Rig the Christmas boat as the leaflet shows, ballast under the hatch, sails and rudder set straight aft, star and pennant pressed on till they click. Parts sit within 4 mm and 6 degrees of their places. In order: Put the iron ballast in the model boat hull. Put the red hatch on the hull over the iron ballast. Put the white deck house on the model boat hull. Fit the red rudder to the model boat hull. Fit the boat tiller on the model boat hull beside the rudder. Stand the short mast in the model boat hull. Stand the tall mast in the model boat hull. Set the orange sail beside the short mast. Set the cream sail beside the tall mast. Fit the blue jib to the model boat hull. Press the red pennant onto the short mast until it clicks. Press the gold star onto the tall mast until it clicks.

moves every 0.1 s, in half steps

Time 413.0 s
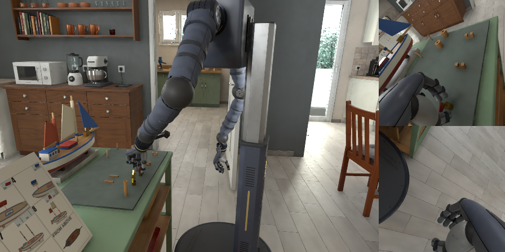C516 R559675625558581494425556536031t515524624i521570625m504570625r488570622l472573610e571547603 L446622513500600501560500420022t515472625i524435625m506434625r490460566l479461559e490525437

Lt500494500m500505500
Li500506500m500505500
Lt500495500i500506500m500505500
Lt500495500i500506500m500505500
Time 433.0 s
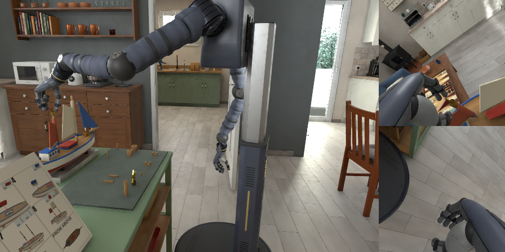C516 R559675625558581494425556536031t515524624i521570625m504570625r488570622l472573610e571547603 L354554519497600505600504496026t515474624i524433626m506432625r490460566l479461559e444509466

L499498496496476495500t500496500i500503500m500504500e490494516
L499498498498480494500
L500498500499482496500t500497499i500503499r500500499
L500500500499488498500t499499500i500501500r499500500
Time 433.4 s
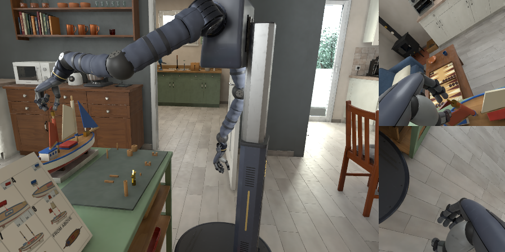C516 R559675625558581494425556536031t515524624i521570625m504570625r488570622l472573610e571547603 L354554518499600503599500511019t516470624i524437625m506436625r490460566l479461559e442508469

Lt500498500i500502500m500502500r500500499
Lt500494499i499503499m500503499r500500498l500500498
Lt500499500i500503500m500503500r501500500l500500501
Lt500497500i500504500m500504500r500500501
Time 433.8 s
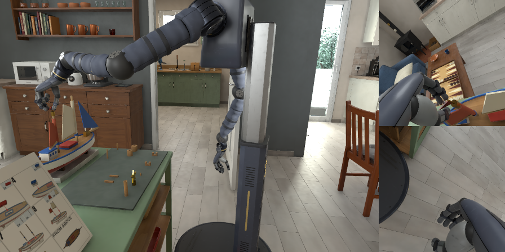C516 R559675625558581494425556536031t515524624i521570625m504570625r488570622l472573610e571547603 L354554518499600503599500514012t515466623i523440625m506439625r490460565l478461558e442508470

Lt500499501m500504501
Lt500498501i500505500m500505500
Lt500497500i500505500m500505500
Lt500495500i500505500m500505500
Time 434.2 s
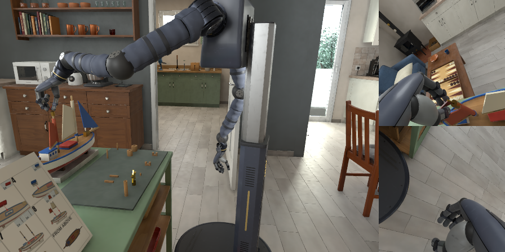C516 R559675625558581494425556536031t515524624i521570625m504570625r488570622l472573610e571547603 L354554518499600502599500513006t515465624i524445625m506444625r490460566l478461560e442508470

Lt500495500i500505500m500505500
Lt500496500
Lt500498499i499502499m500501499l501500499
L500500500t500493497i499503498m499502498r500500498l501500498
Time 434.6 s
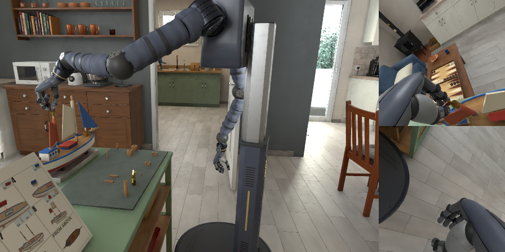C516 R559675625558581494425556536031t515524624i521570625m504570625r488570622l472573610e571547603 L354554518499600503599500513000t515463625i524448626m507448626r490460566l479461560e442508470

Lt501488495i499505497m499504497r500500497l501500497
Lr500500497
Lm500505497r500500497l500500497
L500498500500506500500t501490497m500505498r500500497
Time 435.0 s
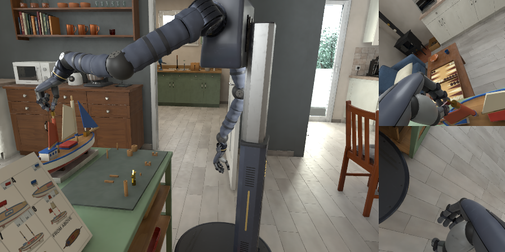C516 R559675625558581494425556536031t515524624i521570625m504570625r488570622l472573610e571547603 L354554518499600502599500513000t515461624i524448625m506448625r490460563l479460557e442508470

L500498500500512500500i498505498r500500497l500500498
L499500498500514500500r500500497l501499498
L499500498500516500500
L497500500500518500500r500499497l500499498
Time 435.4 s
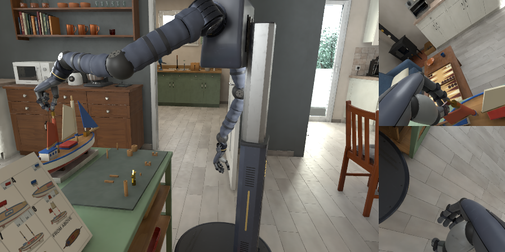C516 R559675625558581494425556536031t515524624i521570625m504570625r488570622l472573610e571547603 L353554518500600502600500503000t515462624i524448625m506448625r490460559l479460554e443507468

L497498500501516502500
L497498500501516502500l500500498
L498500501500516500500
L498500501500514500500r499499499l500499499
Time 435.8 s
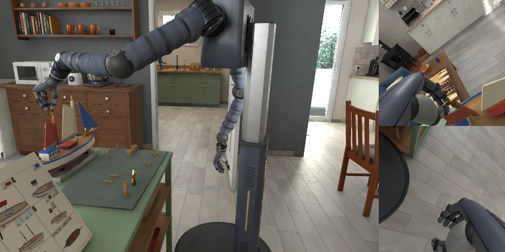C516 R559675625558581494425556536031t515524624i521570625m504570625r488570622l472573610e571547603 L353554518500600502600501491000t515462624i524448625m506448625r490459557l479459552e443507467

L498498501500512500500
L500498500500508500500
Lr500498499l500500499
L502500499
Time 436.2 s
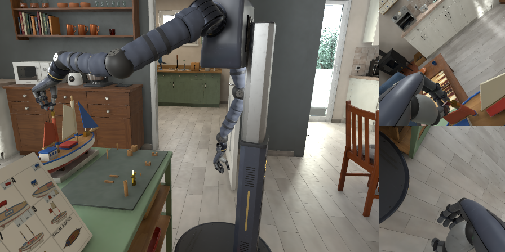C516 R559675625558581494425556536031t515524624i521570625m504570625r488570622l472573610e571547603 L353554518500600502599501485000t515462624i524448625m506448625r490457556l478458551e443506466

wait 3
L500500500
L500502500t501492497i499504499m500504498
Lt500497499i500501499m500501499
Lt500501500i500499500m500499500
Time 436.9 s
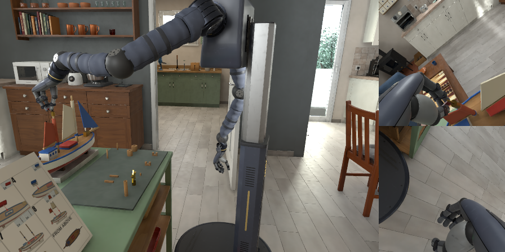C516 R559675625558581494425556536031t515524624i521570625m504570625r488570622l472573610e571547603 L353554518500600503599501485000t515462624i524448625m507448625r490457556l478458551e443507466

Lt500502500i500498500m500498500
Lt500503500i500497500m500497500
Lt500504500i500496500m500496500
Lt500512500i500487500m500486500r500502504l500501503
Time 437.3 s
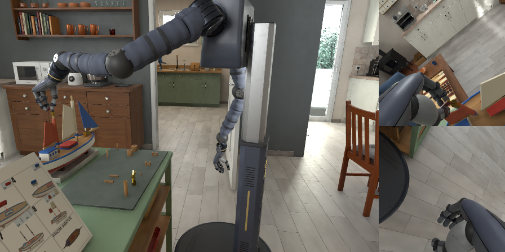C516 R559675625558581494425556536031t515524624i521570625m504570625r488570622l472573610e571547603 L353554518500600503599501485006t515465624i524444625m507444625r490457556l478458551e443507466

Lt500512500i500485500m500485500r500501503
Lr500502507l501502506
Lr500500504l501501503
Lr500500504
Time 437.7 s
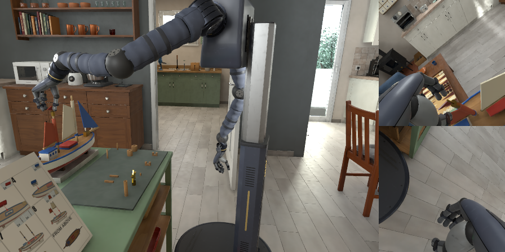C516 R559675625558581494425556536031t515524624i521570625m504570625r488570622l472573610e571547603 L353554518500600503599501485032t515476624i524430625m507430625r490459562l478461556e443507466

Lr500500502l500500502
Lr500500502l500500503
Ll500500502
Lr500501501l501500502
Lr500501501
hold
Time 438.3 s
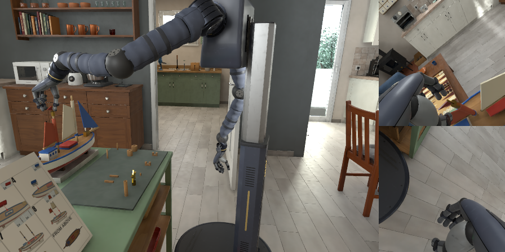C516 R559675625558581494425556536031t515524624i521570625m504570625r488570622l472573610e571547603 L353554518500600503599501485033t515477624i524429625m507429625r490460565l479461559e443507466

L500496500r500500501
L500478500
L503460495t500497500i500503500m500504500
L515460477500500503500t500496500i500504500
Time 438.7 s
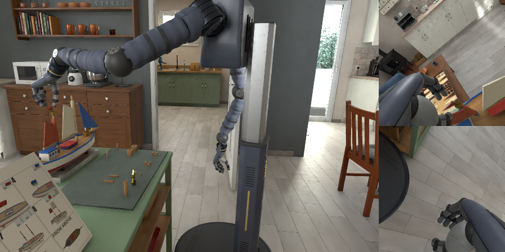C516 R559675625558581494425556536031t515524624i521570625m504570625r488570622l472573610e571547603 L353549517499600503599501485030t515476624i524431625m507431625r490459566l479461560e442505465

L532472460498500504500m500504500
L561486451i499500500m500501500
L585496454t500494499i500502500m499503499r500500498l500500498e550490410
L600500463500500500500t500501500i500499500m499500500r500501500l500501500
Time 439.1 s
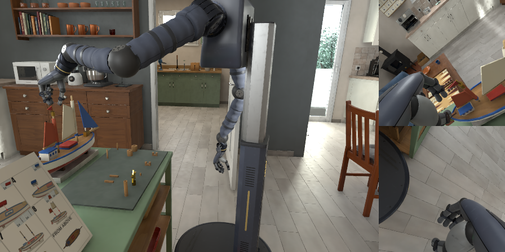C516 R559675625558581494425556536031t515524624i521570625m504570625r488570622l472573610e571547603 L367546508497600502599503485022t515471624i523433625m506435625r490459565l479461559e450504450

L604500472t500497500i500502500m500502500r500500499l500500499
L604504477500500500500t500501500i500499500m500499500r500500501l500500501
L602512479t500496500i500502500m500502500r500500499l500500499
L600526478500502500500t500501500i500501500m500499500r500500501l500500501
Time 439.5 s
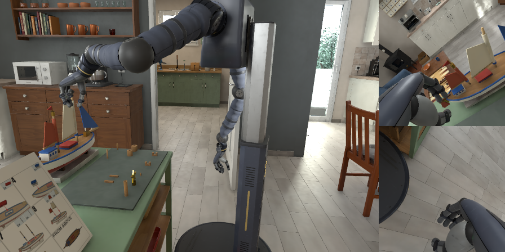C516 R559675625558581494425556536031t515524624i521570625m504570625r488570622l472573610e571547603 L389547502496600501599505485020t515470624i523434625m506435625r490460565l479461559e462499434

L597538478t500502501
L589554482
L581566484
L572576486500500500500
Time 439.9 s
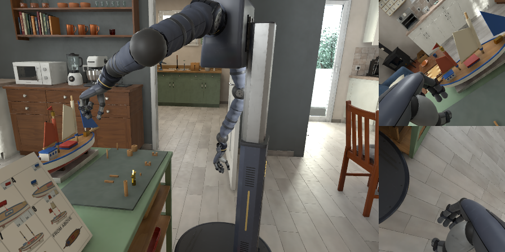C516 R559675625558581494425556536031t515524624i521570625m504570625r488570622l472573610e571547603 L407560498495600502599505484023t515473625i523435625m506434625r490460566l479461560e471494425

L566582488e523508491
L563586491e522516495
L562586489
L563584488
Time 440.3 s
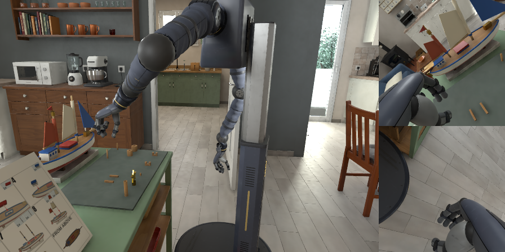C516 R559675625558581494425556536031t515524624i521570625m504570625r488570622l472573610e571547603 L421578496495600502599505484023t515473625i523435625m506434625r490460566l479461560e477498423

L563584488
L563586488498500501500
L562584489
L560580491
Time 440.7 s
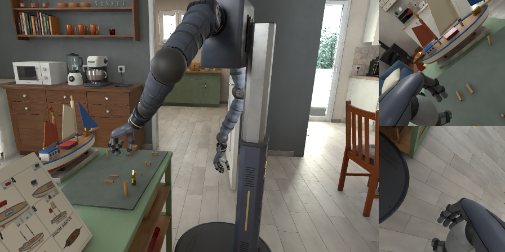C516 R559675625558581494425556536031t515524624i521570625m504570625r488570622l472573610e571547603 L434596493495600501599505484023t515473625i523435625m506434625r490460566l479461560e484506424

L556574492
L542556493
L527536495e514516507
L513518497
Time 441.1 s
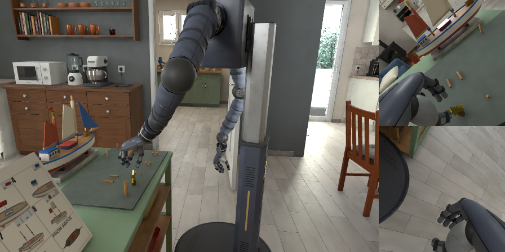C516 R559675625558581494425556536031t515524624i521570625m504570625r488570622l472573610e571547603 L442607492495600501599505484023t515473625i523435625m506434625r490460566l479461560e491512426

hold
hold
hold
L498516501
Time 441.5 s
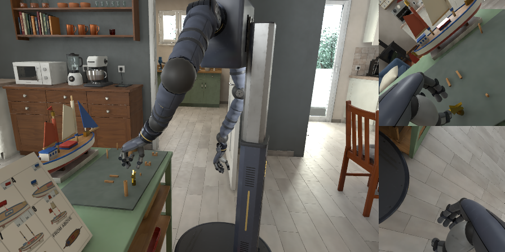C516 R559675625558581494425556536031t515524624i521570625m504570625r488570622l472573610e571547603 L442607492495600501599505484023t515473625i523435625m506434625r490460566l479461560e491512426

L498534501
L500542500
L500538500
L500530500
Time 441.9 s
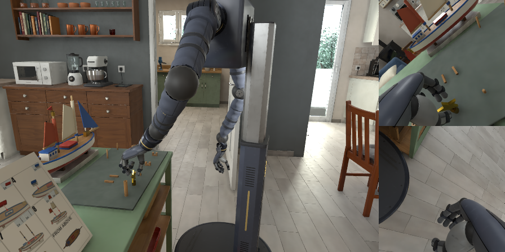C516 R559675625558581494425556536031t515524624i521570625m504570625r488570622l472573610e571547603 L442616492495600501599505484023t515473625i523435625m506434625r490460566l479461560e493517429

L500524500
L500514500
hold
hold
Lt500495500i500503501m500503501
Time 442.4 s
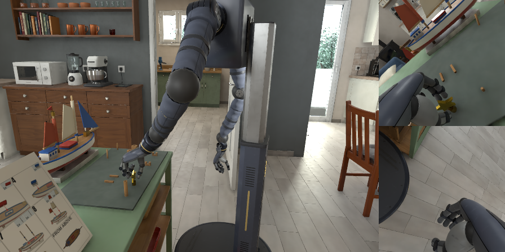C516 R559675625558581494425556536031t515524624i521570625m504570625r488570622l472573610e571547603 L442618492495600501599505484023t515473625i523435625m506434625r490460566l479461560e494519430

Lt500494500m500504501
Lt500494500i500505500m500505500
Lt500494500i500507500m500506500
Lt500495500i500507500m500506500
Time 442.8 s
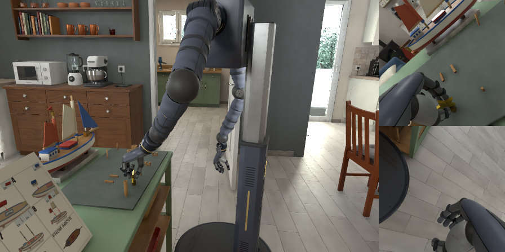C516 R559675625558581494425556536031t515524624i521570625m504570625r488570622l472573610e571547603 L442618492495600501599505484009t515465625i524441626m506440626r490460566l479461560e494519430

Lt500495500i500506500m500505500
Lt500495499i500507499m500506499
Lt500499499m500506499
Lt501491497i499505498m500504498
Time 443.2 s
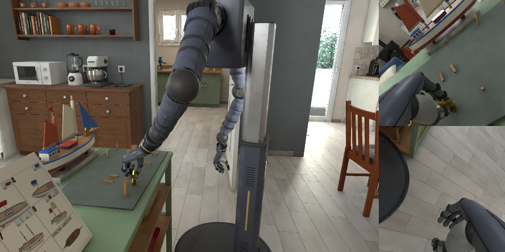C516 R559675625558581494425556536031t515524624i521570625m504570625r488570622l472573610e571547603 L442618492495600501599505484003t515464625i524447626m506446626r490460566l479461560e494519430

Lt503475490i497510496m499509495r500500498l500500498
Lt505462480i496516492m499514491r500500497l501500497
Lt506460478i495519491m499517490
L501498502t505461478i494520490m498518489r500500497l501499497
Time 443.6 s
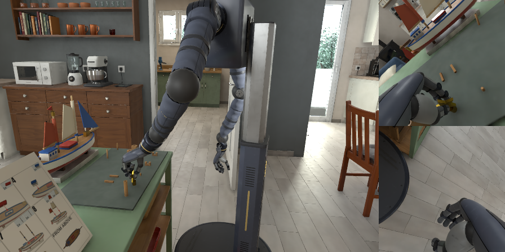C516 R559675625558581494425556536031t515524624i521570625m504570625r488570622l472573610e571547603 L442618492495600501599505484000t515461624i527448625m506445625r490460563l479461557e494519430

L501484502i492518491r500500497
L500468500t506461478l500500498
L500462500r500500497l500500498
L500466500
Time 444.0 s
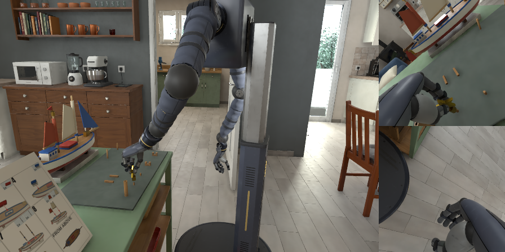C516 R559675625558581494425556536031t515524624i521570625m504570625r488570622l472573610e571547603 L443612492495600501599505484000t514460624i524447625m507445625r490460560l479460554e493516428

L500480500t507462478r500499497l500499498
hold
L500500500
Li495520490r499499498l500499498
L497496500
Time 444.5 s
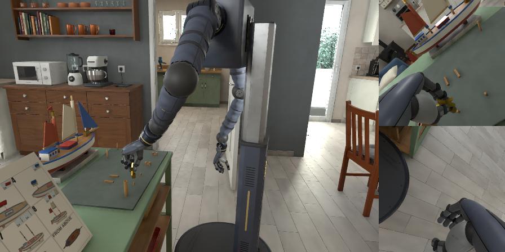C516 R559675625558581494425556536031t515524624i521570625m504570625r488570622l472573610e571547603 L442610492495600501599505484000t515460624i524447625m507445625r490459557l478459552e492515427

L484478506500498500500
L469456513r500498499e472482495
L454434520e461472494
L443420522e458468494
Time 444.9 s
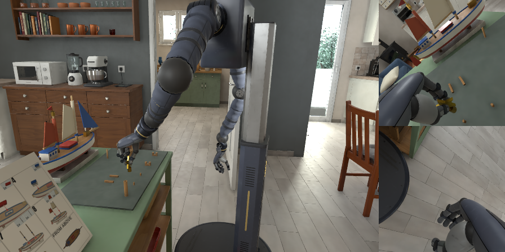C516 R559675625558581494425556536031t515524624i521570625m504570625r488570622l472573610e571547603 L437602494495600501599506485000t515460624i524447625m507445625r490457556l478458551e487511426

L437412525e459470498
L438412526500498500500e460474500
L437410527
L437410527
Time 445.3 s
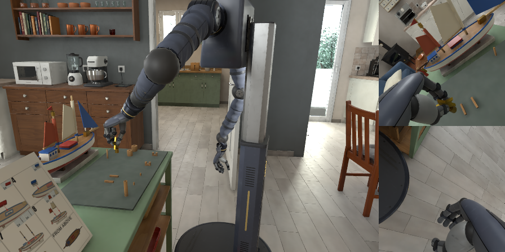C516 R559675625558581494425556536031t515524624i521570625m504570625r488570622l472573610e571547603 L423583500495600501599506486000t515460624i524447625m507445625r490457556l478458551e479506426

L437410525
L437410525
L437412525501498502500t508462478m497519488
L435410526
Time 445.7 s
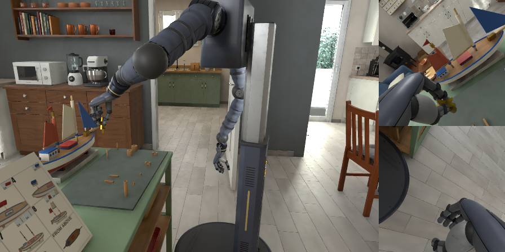C516 R559675625558581494425556536031t515524624i521570625m504570625r488570622l472573610e571547603 L410564505494600501599506487000t515460624i524447625m507445625r490457556l478458551e471503429

L437410527
L435410526500498500500
L435416529e451498539
L429420531e447498545
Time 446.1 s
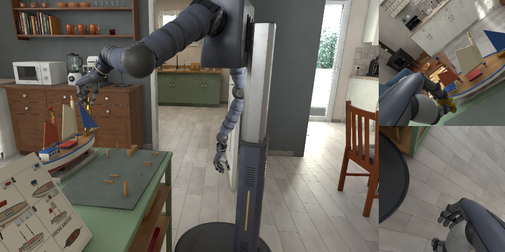C516 R559675625558581494425556536031t515524624i521570625m504570625r488570622l472573610e571547603 L396545511494600501599506488000t515461624i525447625m508445625r490457556l478458551e462503436

L422430538501498502500
L417442544
L412460551501498502500
L408474555
